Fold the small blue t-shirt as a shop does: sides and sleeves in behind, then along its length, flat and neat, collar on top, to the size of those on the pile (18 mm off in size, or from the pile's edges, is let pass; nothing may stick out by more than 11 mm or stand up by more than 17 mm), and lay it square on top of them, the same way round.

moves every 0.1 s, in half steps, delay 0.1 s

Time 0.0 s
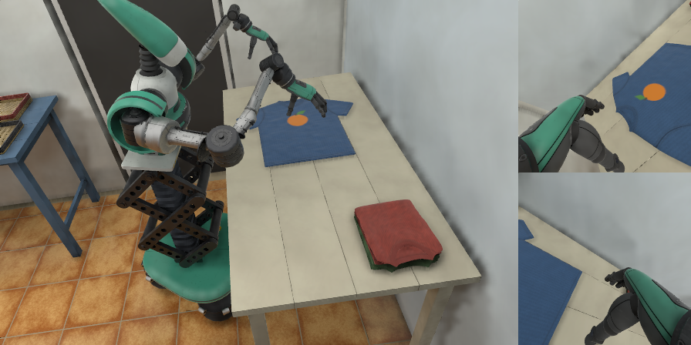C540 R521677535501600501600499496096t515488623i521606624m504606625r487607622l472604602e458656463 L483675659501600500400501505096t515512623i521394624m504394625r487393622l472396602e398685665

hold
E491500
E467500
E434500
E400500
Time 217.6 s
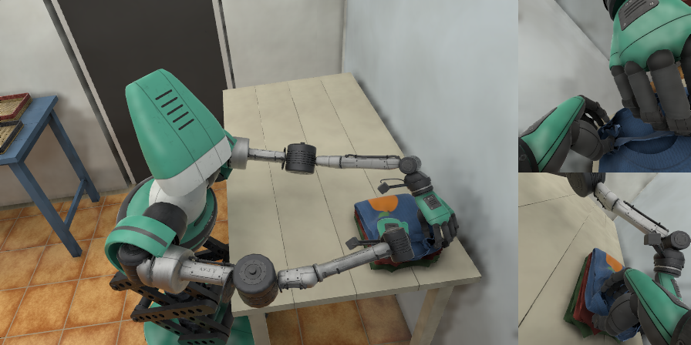C540 R564720418513598516513483598044t515517625i521576626m504576625r487577622l473578609e478682369 L598720420515597482469522592027t515473623i521432625m504431625r488435622l473433609e512692486

Lr500501500
Ll500501500
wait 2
R500496500t500498500i500501500m500502500r500502500l500502500 L499496498t500501500
R498492501t500493500i500507500m500508500r500507500l500507500 L500494496t500505501i500496501m500496501r500495501l499495501
R498488501500502500500t500491500i500510500m500510500r500510500l500509500 L500490496497498499500t500512501i500488501m500488501r500489501l500488501
R498486501497502499500 L500488496t500516500i500484500m500485500r500484500l500479500
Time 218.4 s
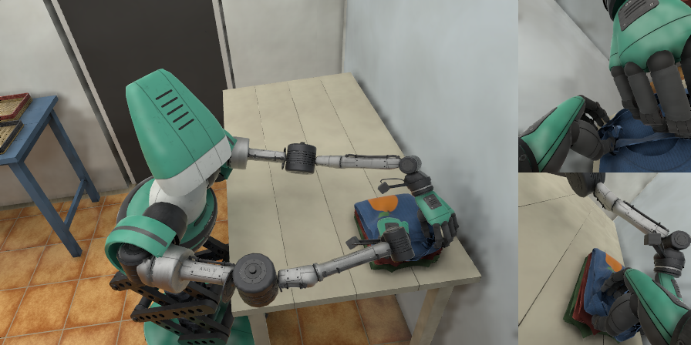C540 R564719418512598516513483598052t515513625i521580626m504581625r487581622l472583609e478681369 L599719419515597482469522592033t515477625i521430626m504429625r488434622l472432610e512692486

R498486504497502499500t500496500e500484496 L499486498i500487500m500487500l500485499
R497486507498502501500i500501500r500501500 L499486498499498498500r500489499l501492499
R498486504498504501500 L499486498t500503500r500492499l500496499
R498486504 L497486499498498501500
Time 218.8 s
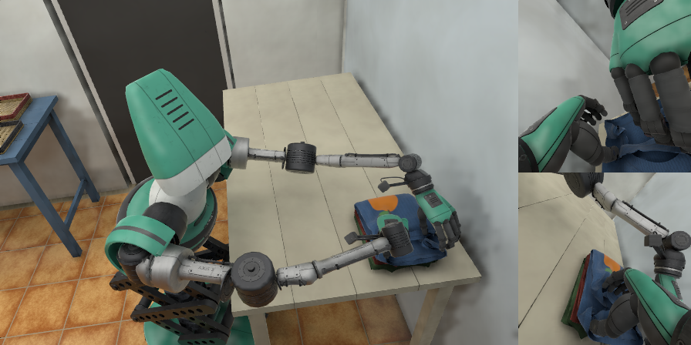C540 R564716418513598514514484598063t515508625i521586626m504586625r487587622l472588609e477679368 L599717419516597481468524592061t515491624i521415626m504415626r488419622l472414610e512691486

R498486504499502498500 L497484499
R498484504499502498500 L498484501497498499500r500499500
R497484507499504498500 L498484501
R497486507 L498486504
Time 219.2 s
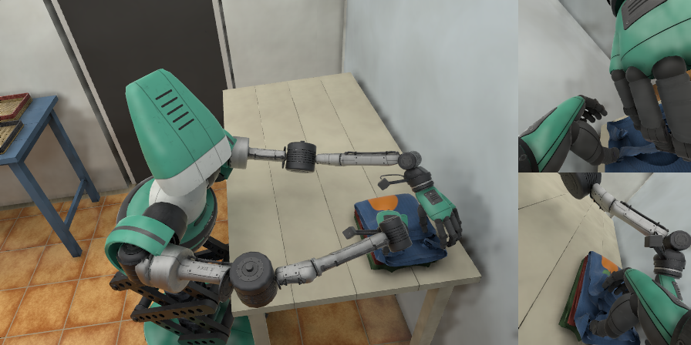C540 R564714419513598513516485598063t515508625i521586626m504586625r487587622l472588609e477677367 L598714418517597480467525591063t515492625i521414626m504414626r488414621l472412609e512691487

R499490505499502498500 L497488502
R498492504 L498490501
hold
hold
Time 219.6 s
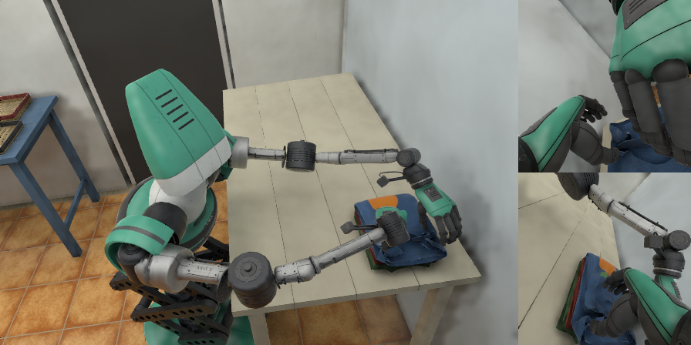C540 R563711420515598512518486597063t515508625i521586626m504586625r487587622l472588609e477676366 L598711419517596479467525591063t515492625i521414626m504414626r488413621l472412609e512691488

R500500500
hold
L498498501t500498500i500501500m500503500r500502500l500502500
L497498507t500497500m500501500
L496496512497500499500t501487499i500506499m500504499r500502500
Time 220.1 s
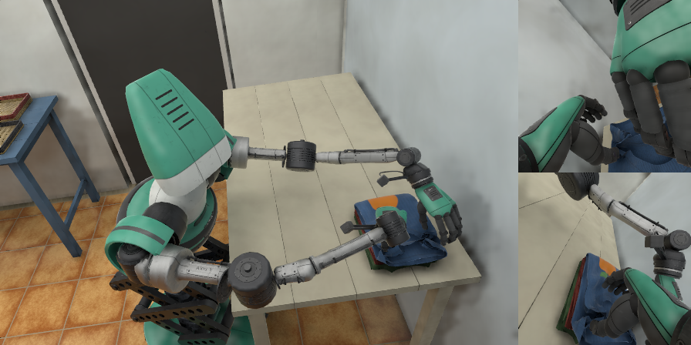C540 R564711420515598512518485597063t515508625i521586626m504586625r487587622l472588609e477676366 L598711419517596479467525591062t515491625i521415626m504415626r488414621l472413609e512691488

L495492522t500500499i500499500m500501500
L491490531497502499500t500502500i499500500
L489486540496506500500i500499500
L486486546494506501500
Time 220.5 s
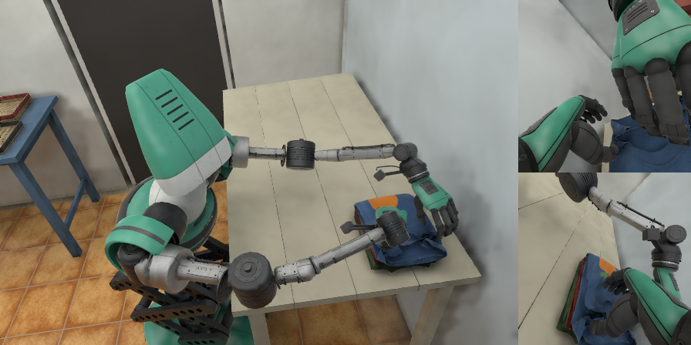C540 R563711420515598512518485597063t515508625i521586626m504586625r487587622l472588609e477676366 L596709425517596477468528591058t515489624i521416626m504416626r488416621l472414609e512694495

L485486549494506501500e497512549
L484490550496506500500e493512551
L482492551496506500500
L482492551494506501500
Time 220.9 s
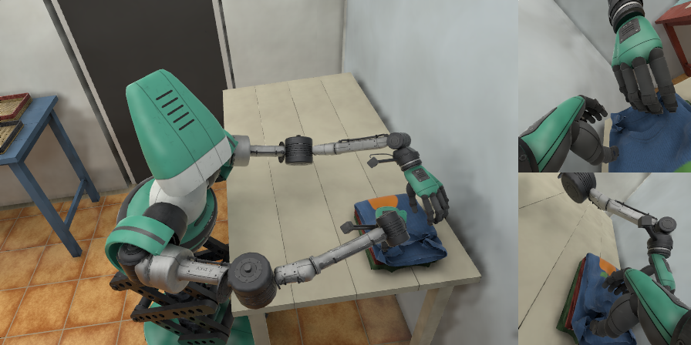C540 R564711420515598512518485597063t515508625i521586626m504586625r487587622l472588609e477677366 L593707434516595473472531591058t515490624i521417625m504416626r488416621l472414609e511697503

L481494549494506501500
L480498547494506501500
L480500547494508501500
L479502550492508502500
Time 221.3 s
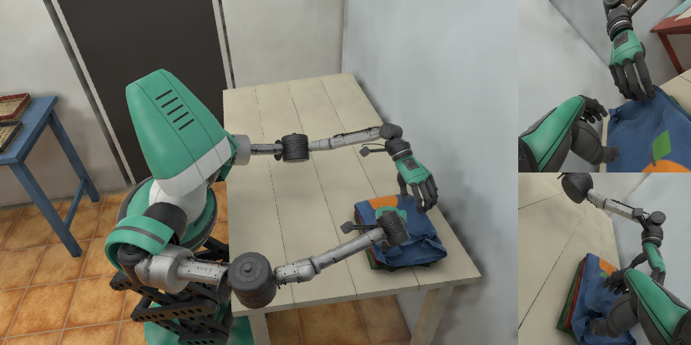C540 R563711420515598512518485597063t515508625i521586626m504586625r487587622l472588609e477676366 L589706444515594468475535590058t515490624i521417625m504416626r488416621l472414609e509700512

L478504553492508502500
L477506554492508502500
L475508551492508502500
L475512548491508501500
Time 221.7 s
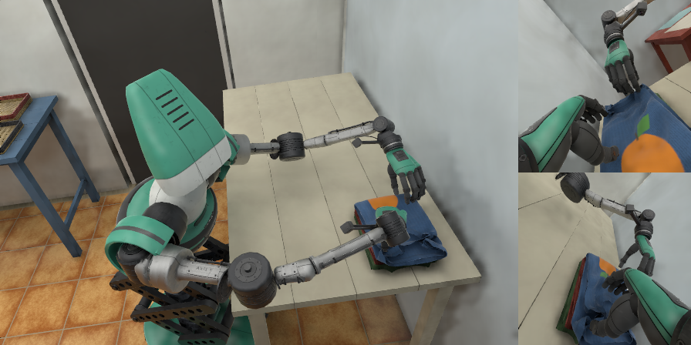C540 R563711420515598512518485597063t515508625i521586626m504586625r487587622l472588609e477676366 L585707455512592462480540590058t515490624i521417625m504416626r488416621l472414609e505704519

L476514545492508502500
L477516540492508502500
L478516530492508502500
L479520522494508501500
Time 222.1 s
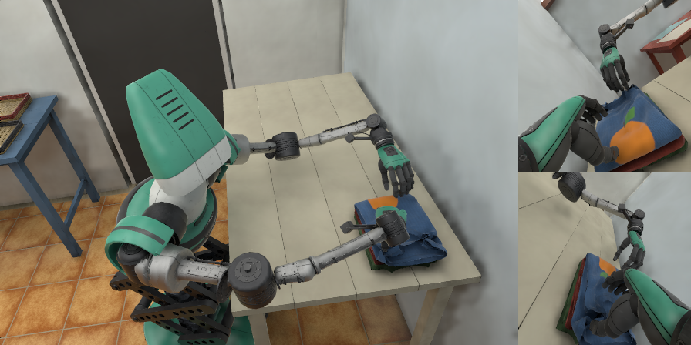C540 R563711420515598512518485597063t515508625i521586626m504586625r487587622l472588609e477676366 L580710464509589456485545588058t515490624i521417625m504416626r488416621l472414609e501708526

L481528514496508500500
L485536509496506500500
L488540507496504500500
L491538505496504500500
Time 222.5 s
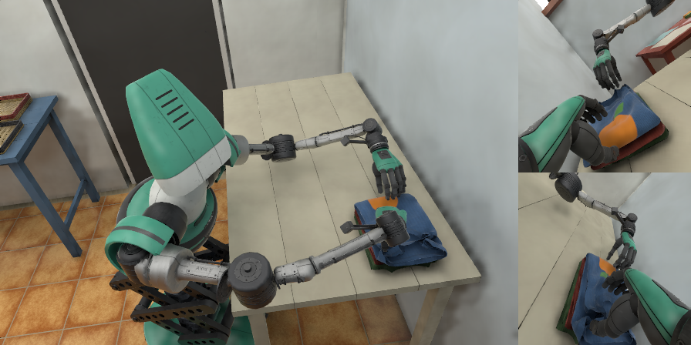C540 R563711420515598512518485597063t515508625i521586626m504586625r487587622l472588609e477676366 L576717466506588452489548587058t515490624i521417625m504416626r488416621l472414609e498712529

L494530501497502499500
L495520499
hold
hold
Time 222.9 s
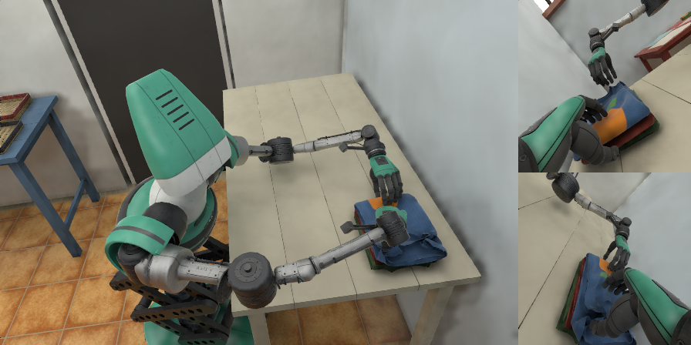C540 R564711420515598512518485597063t515508625i521586626m504586625r487587622l472588609e477676366 L575722467506587451490550586058t515490624i521417625m504416626r488416621l472414609e495715529

hold
hold
Le501492506
Le501480518
Le499468526
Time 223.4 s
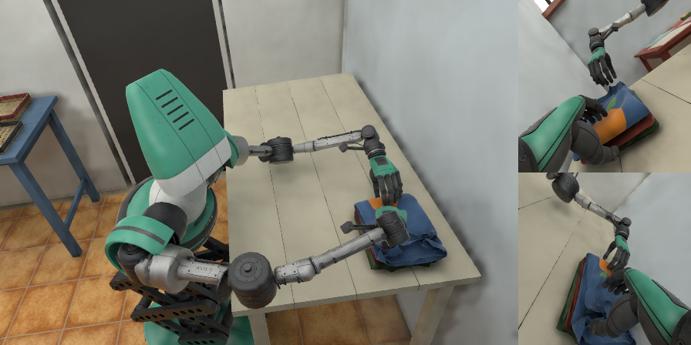C540 R564711420515598512518485597063t515508625i521586626m504586625r487587622l472588609e477676366 L575722467506587451490550586058t515490624i521417625m504416626r488416621l472414609e495713531

Le499464529
Le501462528
Le501464525
L501500502e501462521
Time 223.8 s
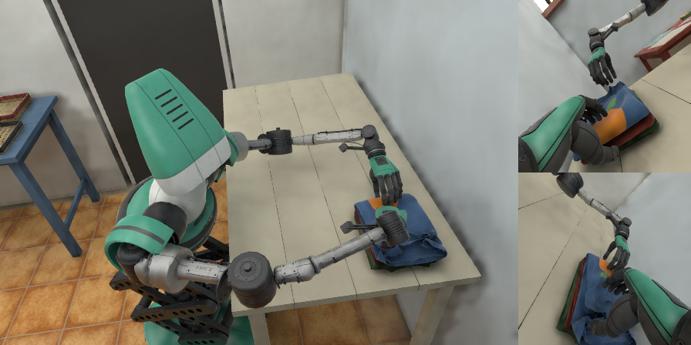C540 R563711420515598512518485597063t515508625i521586626m504586625r487587622l472588609e477676366 L575722467506587451490550586058t515490624i521417625m504416626r488416621l472414609e495706537

Le501464518
Le502464515
Le501468513
hold
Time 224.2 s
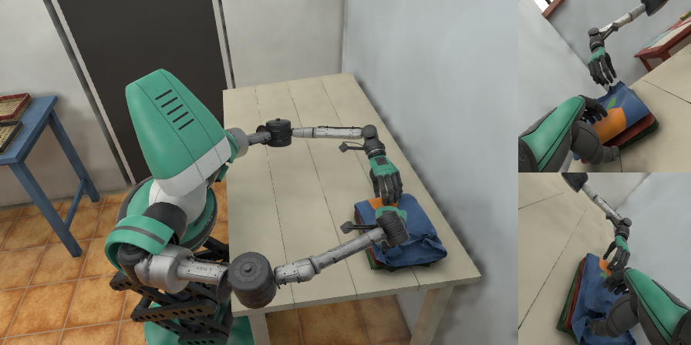C540 R563711420515598512518485597063t515508625i521586626m504586625r487587622l472588609e477677366 L575723467506587451490550586058t515490624i521417625m504416626r488416621l472414609e495700539

hold
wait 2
L499500498t500497500i500503500m500503500r500503500l500503500
L499502498t500495500i500505500m500505500r500505500l500506500
L500504496i500505500m500505500r500505500
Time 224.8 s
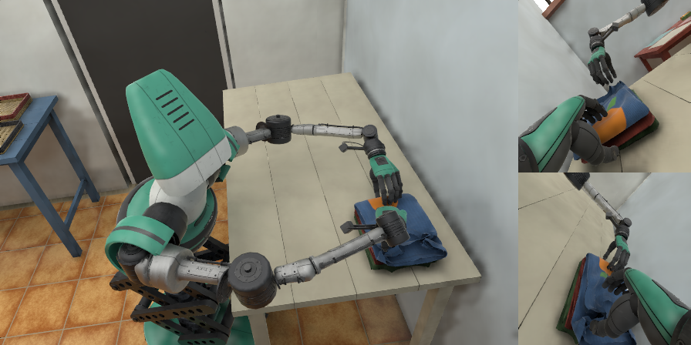C540 R563711420515598512518485597063t515508625i521586626m504586625r487587622l472588609e477676366 L575722467506587451490550586057t515489624i521417625m504417626r488416621l472415609e495698540

L500504496t500496500i500505500m500506500r500505500l500505500
L500504496t500496500i500505500m500506500r500505500l500505500
L501504497t500496500i500505500m500506500r500505500l500506500
L499502498t500496500i500505500m500506500r500505500l500505500
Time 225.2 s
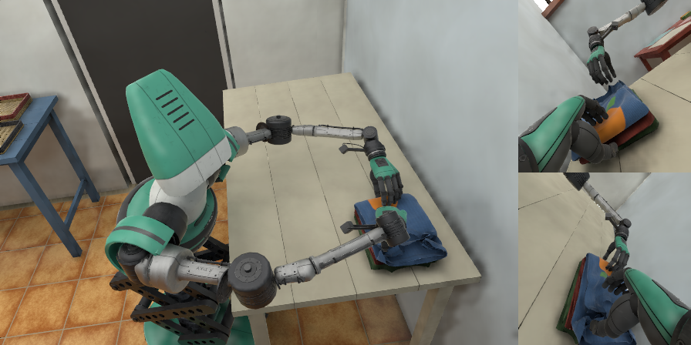C540 R564711420515598512518485597063t515508625i521586626m504586625r487587622l472588609e477676366 L575723466506587451490550586045t515484624i521424625m504424626r488423621l472422609e495698540

Lt500496500i500505500m500506500r500505500l500505500
Lt500496500i500505500m500506500r500505500l500505500
Lt500496500i500505500m500506500r500505500l500505500
Lt500495500i500505500m500506500r500505500l501505500
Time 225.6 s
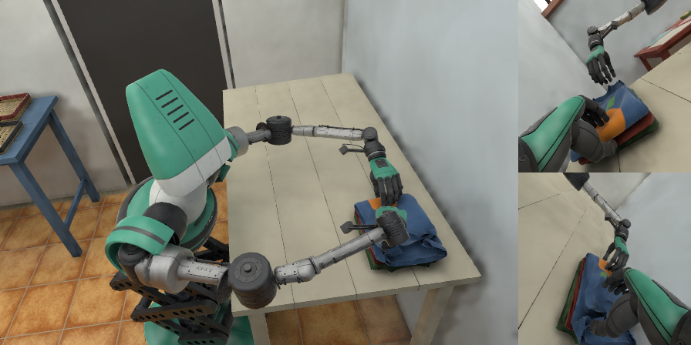C540 R563711420515598512518485597063t515508625i521586626m504586625r487587622l472588609e477676366 L575724465506587451490550586033t515479625i521430625m504432626r488429621l472429609e495698540

Lt499495500i500505500m500506499r500505500l501505500
Lt499495500i500505500m500506499r500505500l500505500
Lt500495500i500506500m500506500r500505500l500505500
Lt500494500i500506500m500505500r500505500l500505500
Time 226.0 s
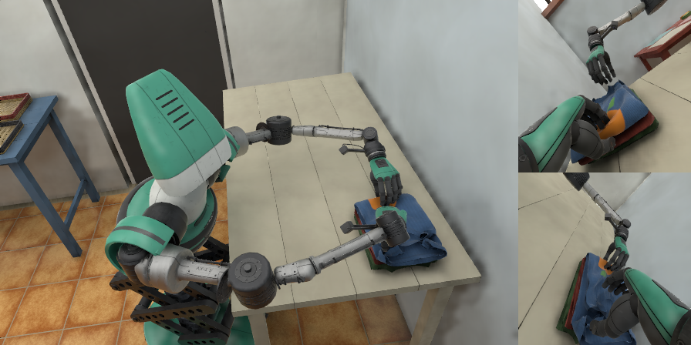C540 R563711420515598512518485597063t515508625i521586626m504586625r487587622l472588609e477676366 L575724465506587451490550586021t515474625i521436626m504439625r488435621l473435609e495698540

Lt500494500i500506500m500506500r500505500l500505500
Lt500494500i500506500m500506500r500505500l500505500
Lt500494500i500507500m500506500r500505500l500505500
Lt500493499i500508499m500507499r500505500l500505500
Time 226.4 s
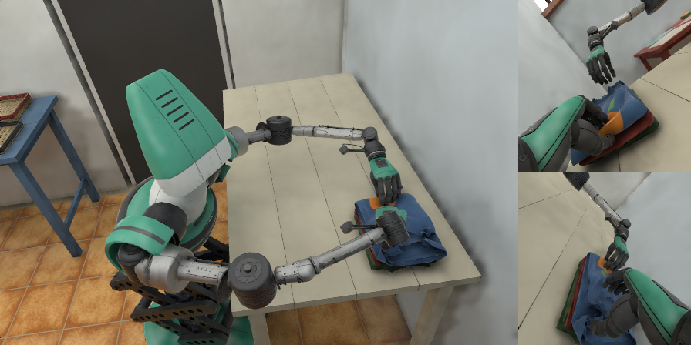C540 R563711420515598512518485597063t515508625i521586626m504586625r487587622l472588609e477676366 L575724465506587451490550586009t515468625i521442626m504445626r488441622l472441609e495698540

Lt500492499i500509498m500507499r500505500l500505500
Lt500495498i499506498m500503498r500506500l500506500
Lt501482495i499511497m500506497r500507500
Lt503471489i498516494m501509495
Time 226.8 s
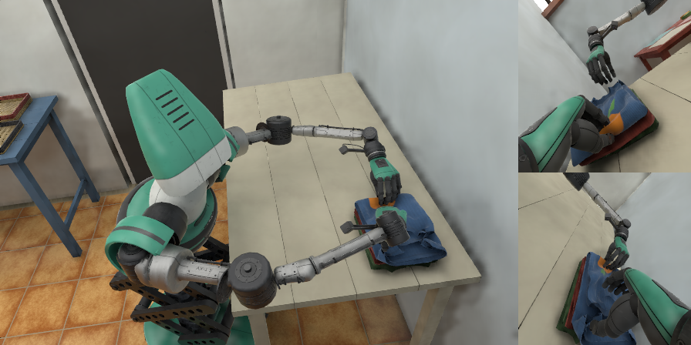C540 R563711420515598512518485597063t515508625i521586626m504586625r487587622l472588609e477676366 L575724465506587451490550586005t515467626i522446626m504449627r488448622l472448609e495698540

Lt504464484i498521491m501511494
hold
Lt504465484
Lt505465484
